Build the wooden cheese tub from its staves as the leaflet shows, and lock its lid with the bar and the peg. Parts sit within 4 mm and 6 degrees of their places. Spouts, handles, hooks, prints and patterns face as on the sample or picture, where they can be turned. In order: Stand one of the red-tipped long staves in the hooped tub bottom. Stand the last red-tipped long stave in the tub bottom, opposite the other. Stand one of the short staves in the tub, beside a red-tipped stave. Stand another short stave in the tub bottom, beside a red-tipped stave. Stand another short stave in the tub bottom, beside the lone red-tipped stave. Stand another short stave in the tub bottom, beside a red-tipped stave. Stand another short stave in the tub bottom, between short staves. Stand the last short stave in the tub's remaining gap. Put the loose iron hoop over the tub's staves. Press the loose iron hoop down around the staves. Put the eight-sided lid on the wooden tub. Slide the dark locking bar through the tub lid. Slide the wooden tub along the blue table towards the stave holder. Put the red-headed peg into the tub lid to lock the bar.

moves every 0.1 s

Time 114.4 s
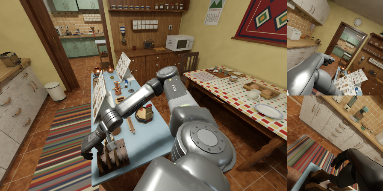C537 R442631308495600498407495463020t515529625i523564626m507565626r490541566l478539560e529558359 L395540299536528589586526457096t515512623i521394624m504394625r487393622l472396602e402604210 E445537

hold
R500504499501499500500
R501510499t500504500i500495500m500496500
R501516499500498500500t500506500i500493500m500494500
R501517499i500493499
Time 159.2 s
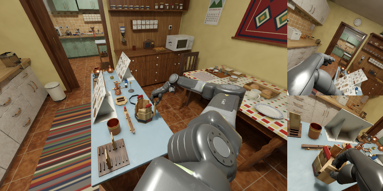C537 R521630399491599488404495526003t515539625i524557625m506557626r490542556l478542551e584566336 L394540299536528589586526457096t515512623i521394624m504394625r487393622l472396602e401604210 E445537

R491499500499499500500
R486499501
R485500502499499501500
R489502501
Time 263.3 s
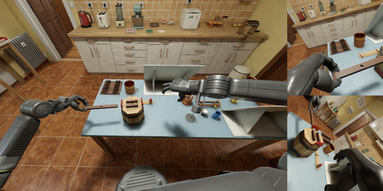C548 R537604345494594534417477551074t515502624i524591625m507591625r490540566l478539559e627545282 L414627342540591510514505401014t516469624i524439625m507440625r490458556l478458551e383606238 E492548

hold
Lt501480493m498512494r500499499
hold
hold
L504499499501499498500
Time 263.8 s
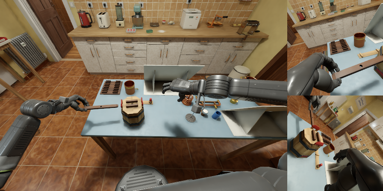C548 R537604345494594534417477551074t515502624i524591625m507591625r490540566l478539559e627545282 L414627342540591510514505401014t516469624i524439625m505440625r490457556l478458551e383606238 E492548

L508498498502498497500
L512498498502498497500
L513498500
L515499501
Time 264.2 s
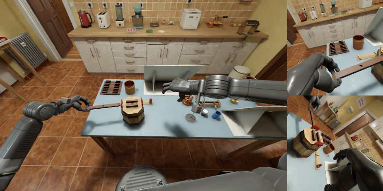C548 R537604345494594534417477551074t515502624i524591625m507591625r490540566l478539559e627545282 L419627341543589513516507402014t516469624i524439625m505440625r490457555l478458551e385608238 E492548

L516500502
L518499502
L522499503
L527499503
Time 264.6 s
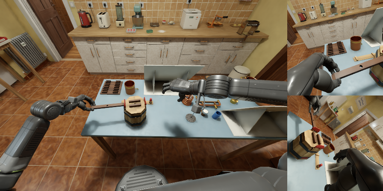C548 R537604345494594534417477551074t515502624i524591625m507591625r490540566l478539559e627545282 L424627342543590513517507402014t515469624i523439625m505440625r490457555l478458551e388611240 E492548

L528499503
L528499503
L527499503
L528500503
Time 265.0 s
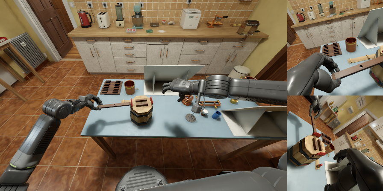C548 R537604345494594534417477551074t515502624i524591625m507591625r490540566l478539559e627545282 L435627344543590513516507402014t515469624i523439625m505440625r490457555l478458551e393614244 E492548

L527499503
L526499503
L524499503
L523499502
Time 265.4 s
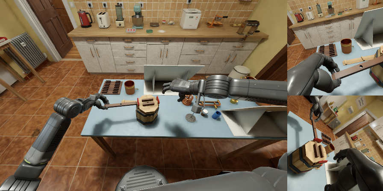C548 R537604345494594534417477551074t515502624i524591625m507591625r490540566l478539559e627545282 L444627345543590513516507402014t514469624i523439625m505440625r490457555l478458551e398617249 E492548

L522499502
L520500502
L520500502
L520500502
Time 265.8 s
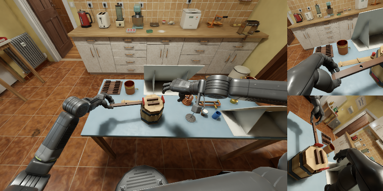C548 R537604345494594534417477551074t515502624i524591625m507591625r490540566l478539559e627545282 L453627346543590513516507402014t514469624i523439625m505440625r490457555l478458551e403619252 E492548

L520499502
L517500502
L514500501
L509500500
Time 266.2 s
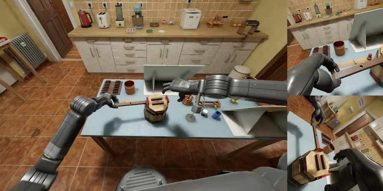C548 R537604345494594534417477551074t515502624i524591625m507591625r490540566l478539559e627545282 L458627347543589513516507402014t514469624i523439625m505440625r490457555l478458551e407620255 E492548

hold
hold
hold
hold
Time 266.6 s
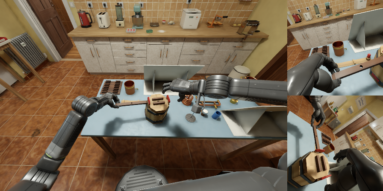C548 R537604345494594534417477551074t515502624i524591625m507591625r490540566l478539559e627545282 L460627347543589513516507402014t515469624i523439625m505440625r490457555l478458551e407620255 E492548

hold
L498500499
L494500499
L492500499
L491500498
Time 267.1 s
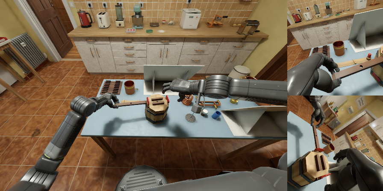C548 R537604345494594534417476551074t515502624i524591625m507591625r490540566l478539559e627545282 L458627347543589513516507402014t515469624i524439625m505440625r490457555l478458551e406620254 E492548

L491499498
L491499498
L492499499
L492499499
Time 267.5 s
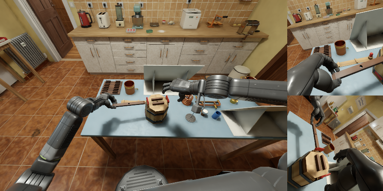C548 R537604345494594534417476551074t515502624i524591625m507591625r490540566l478539559e627545282 L455627347543589513516507402014t515469624i524439625m505440625r490457555l478458551e404619253 E492548

hold
hold
hold
L502499497501500499500
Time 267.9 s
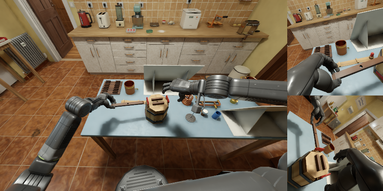C548 R537604345494594534417476551074t515502624i524591625m507591625r490540566l478539559e627545282 L454627347543589513516507402014t515469624i524439625m505440625r490457555l478458551e403619252 E492548

L504498496502501498500
L505498495503501497500
L505498496
L503499497501500498500
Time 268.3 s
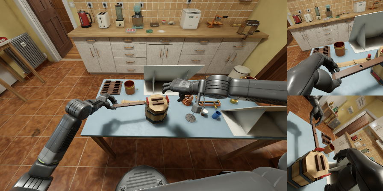C548 R537604345494594534417476551074t515502624i524591625m507591625r490540566l478539559e627545282 L456627345545588515516509402014t515469624i524439625m505440625r490457555l478458551e404620250 E492548

hold
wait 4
L499499499
Lt500480494
hold
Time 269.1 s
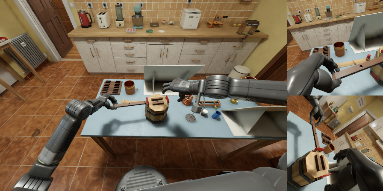C548 R537604345494594534417476551074t515502624i524591625m507591625r490540566l478539559e627545282 L456627345546587516516509402014t515469624i524439625m505440625r490457555l478458551e404620250 E492548

hold
L500500500499501500500
L502501501
L504500502499500500500
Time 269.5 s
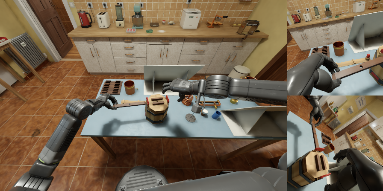C548 R537604345494594534417476551074t515502624i524591625m507591625r490540566l478539559e627545282 L457627345546587515515508401014t515469625i523439625m505440625r490457555l478458551e404620250 E492548

L506499501
L506499500
L505499500
L505499500
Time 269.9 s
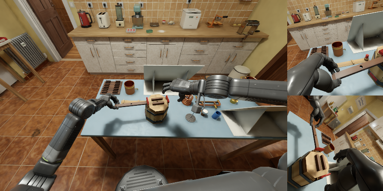C548 R537604345494594534417476551074t515502624i524591625m507591625r490540566l478539559e627545282 L459627346546588514515508401014t515469625i523439625m505440625r490457555l478458551e406621252 E492548

L505499500
L505500500
L504499501
L503499500
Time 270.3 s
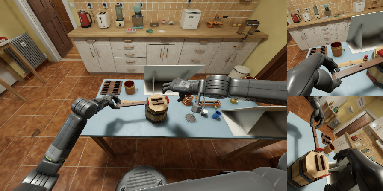C548 R537604345494594534417476551074t515502624i524591625m507591625r490540566l478539559e627545282 L462627346546588514515508401014t515469625i523439625m505440625r490457555l478458551e407621253 E492548

hold
hold
hold
L502500500499500500500t501479493
L505500501498500500500
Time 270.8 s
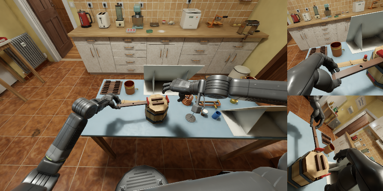C548 R537604345494594534417476551074t515502624i524591625m507591625r490540566l478539559e627545282 L462627346546588514515508401014t515469625i523439625m505440625r490457555l478458551e408621253 E492548

L508499501498500500500
L509499501
L509499501
L509499501
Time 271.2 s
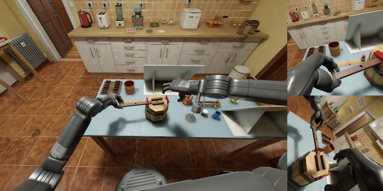C548 R536604345494594534417476551074t515502624i524591625m507591625r490540566l478539559e626545282 L466627347546588512515506401014t515469625i523439625m505440625r490457555l478458551e411622256 E492548

L509499501
L509499501
L508499501
L508499501
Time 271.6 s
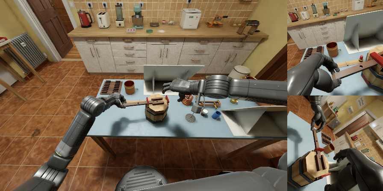C548 R536604345494594534417476551074t515502624i524591625m507591625r490540566l478539559e626545282 L470627347546588512515506401014t515469625i523439625m505440625r490457555l478458551e413622258 E492548

L508499500
L507499500
L504499500
hold
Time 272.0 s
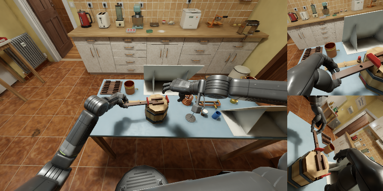C548 R536604345494594534417476551074t515502624i524591625m507591625r490540566l478539559e626545282 L473627348546588512515506401014t515469625i523439625m505440625r490457555l478458551e416623259 E492548

hold
hold
L505500500
L511500501
L515499502
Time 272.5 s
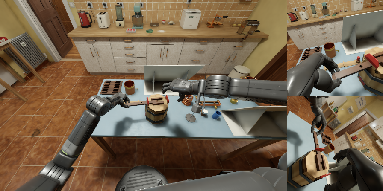C548 R537604345494594534417477551074t515502624i524591625m507591625r490540566l478539559e627545282 L475627348546588512515506401014t515469625i523439625m505440625r490457555l478458551e418623260 E492548

L516499502499500500500
L516499501
L515499501
L515499502e508498506
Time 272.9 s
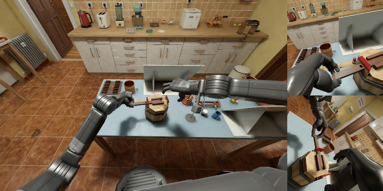C548 R536604345494594534417476551074t515502624i524591625m507591625r490540566l478539559e626545282 L482627349546588511515505401014t515469625i523439625m505440625r490457555l478458551e422624262 E492548

L515499502e503495508
L513499501e499495509
L510500501e499496508
L508499501500500499500e502498506
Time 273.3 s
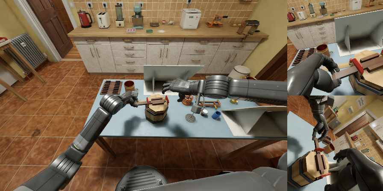C548 R536605345494594534417477551074t515502624i524591625m507591625r490540566l478539559e626545282 L488628350546588511515505401014t515469625i523439625m505440625r490457555l478458551e423622266 E492548

L508499500e504499504
L507499500e503498504
L506499500e500496505
hold
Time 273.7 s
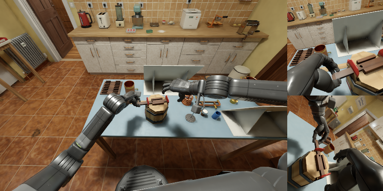C548 R536605345494594534417476551074t515502624i524591625m507591625r490540566l478539559e626545282 L491628350547588511515505401014t515469625i523439625m505440625r490457555l478458551e424621268 E492548

hold
L499499499
hold
hold
L504499500e501498504
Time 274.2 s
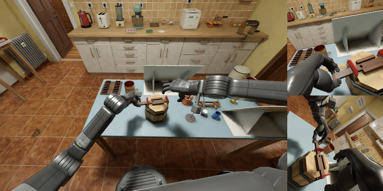C548 R536605345494594534417477551074t515502624i524591625m507591625r490540566l478539559e626545282 L492628350547588511515505401014t515469625i523439625m505440625r490457555l478458551e424621268 E492548

L509499501e501496508
L512499501e502495510
L512499501e503495509
L511499501
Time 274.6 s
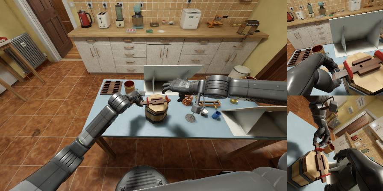C548 R536605345494594534417476551074t515502624i524591625m507591625r490540566l478539559e626545282 L496628351546588511515505401014t515469625i523439625m505440625r490457555l478458551e424619271 E492548

L510499501
hold
L501499500
hold
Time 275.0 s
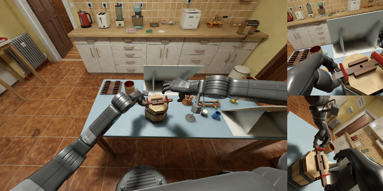C548 R536605345494594534417476551074t515502624i524591625m507591625r490540566l478539559e626545282 L499628352547588511515505401014t515469625i523439625m505440625r490457555l478458551e426619272 E492548

hold
hold
R501500501498503501500 Lt501489497i499504499m500506498
R503502503496506503500 Lt501500500i500501500m500501500
R505504506494509506500 Lt500501500i500499500m500499500
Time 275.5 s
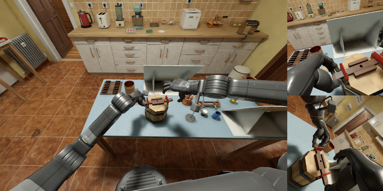C548 R537605346494595531420477555074t515502624i524591625m507591625r490540566l478539559e626545282 L499628352547588511515505401016t515470625i523439625m505440625r490457555l478458551e426619272 E492548

R507505508492512507500 Lt500501500i500498500m500498500
R508506509490514508500 Lt499501500i500497500m500497500
R508506509490514508500 L498499499t500502500i500497500m500497500
R508506509490514508500 L490499498t500508499i500491500m500491500r500501504l500502503
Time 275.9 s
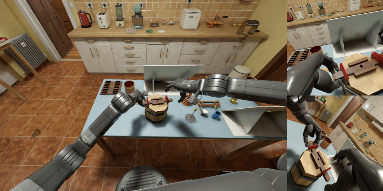C548 R540608349488597520434477572074t515502624i524591625m507591625r490540566l478539559e626547282 L499628352547588511515505401021t515472625i523436625m505437625r490457555l478458551e426619272 E492548

R508505509490514508500 L482498497t500507499i500493500m500491500
R508506508490514508500 L475491495i500494500m501493500r500502507l501502506
R508506508491514508500 L472482495t500501500r500501504l500500504
R508506509491514508500 L470470495501503502500r500500502l501500503
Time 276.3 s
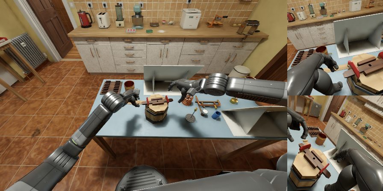C548 R544611353478597509455482588074t515502624i524591625m507591625r490540566l478539559e626548282 L489623350546588512515505401035t515479624i524428625m506428625r490459562l478460556e420618270 E492548

R508506509491514508500 L470465494503506505500r500500502l500500502
R508507509490514508500 L470472493505510508500
R509507508490514508500 L471484493505513509500r500500502l500500502e466482499
R509506508490514508500 L471491492505515510500r500500502
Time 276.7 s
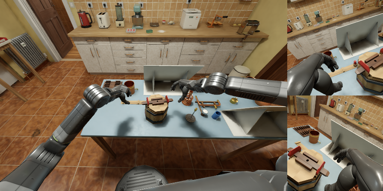C548 R547615357467595500475492597074t515502624i524591625m507591625r490540566l478539559e626549283 L476614348538592511499512401035t515478624i524428625m506428625r490459564l478460558e408612271 E492548

R508507508491514508500 L471493492506515510500
R505517507491513508500 L472494492507515510500l501501501
R502527505492512507500 L472494492506515510500r500501501
R496536502495507504500 L472493492506515510500
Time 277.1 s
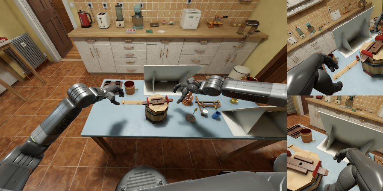C548 R549623360457590495493502600074t515502624i524591625m507591625r490540566l478539559e625551286 L465612345526596512476519405035t515478624i524428625m506428625r490460566l479461560e395605267 E492548

R491541500498503501500e489514517 L471493493506515510500
R488544498e488516518 L471494493506515511500
R488543497 L471494492506514511500
R490541497 L472495491506514510500
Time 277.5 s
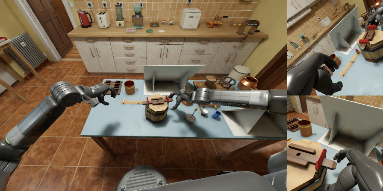C548 R545641359457590494494504600074t515502624i524591625m507591625r490540566l478539559e620558292 L453609342514598516453521414035t515478624i524428625m506428625r490460566l479461560e384597262 E492548

R492537498 L472493491506515510500
R495533498 L472494492506515510500
R496530498 L471494492506515510500
R498525499 L471494492507515510500
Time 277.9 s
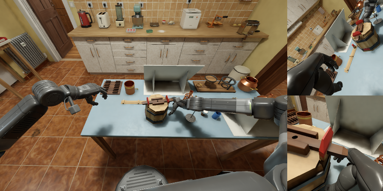C548 R543655359457590494494503600074t515502624i524591625m507591625r490540566l478539559e617568295 L441607339504597523433520428035t515478624i524428625m506428625r490460566l479461560e376589255 E492548

R498520499 L471494491507515510500
R499511499 L473495491506514510500
L474495492506514510500
L479496494504511508500
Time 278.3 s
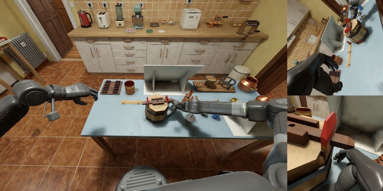C548 R542660359457590495494503600074t515502624i524591625m507591625r490540566l478539559e615572296 L429605336496595532418515445035t515478624i524428625m506428625r490460566l479461560e370582247 E492548

L485497495503508506500
L493498497
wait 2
L500499499
hold
R501499500
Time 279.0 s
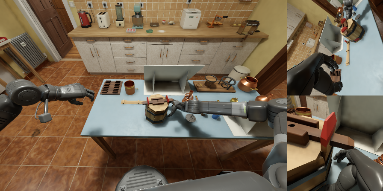C548 R542660359457590495494503600074t515502624i524591625m507591625r490540566l478539559e615572295 L426605336494594534415513449035t515478624i524428625m506428625r490460566l479461560e369580245 E492548

hold
R501499501
hold
hold
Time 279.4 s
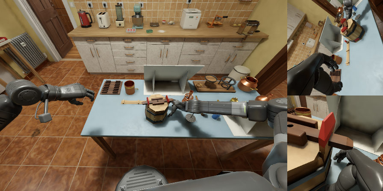C548 R543660359457590495494503600074t515502624i524591625m507591625r490540566l478539559e615572296 L426605335494594534415513449035t515478624i524428625m506428625r490460566l479461560e369580245 E492548

R500499499
hold
R497499498
R493499498
R491499498
R490499498
